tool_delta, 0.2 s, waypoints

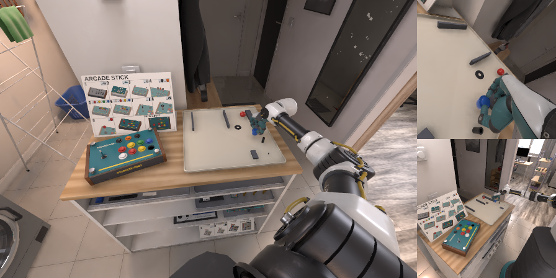R 248 565 661, 0 100 0, -41 0 91, 9, tips 18 29 107, 18 63 108, 7 43 66, -10 40 58, -21 41 53. Base. Head -38 42. Camera 611, 1 69 73, 100 -1 0

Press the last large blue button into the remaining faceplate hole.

R533505465500500486491t500505497i501495497m500500498r500500500l500500499 B500499500
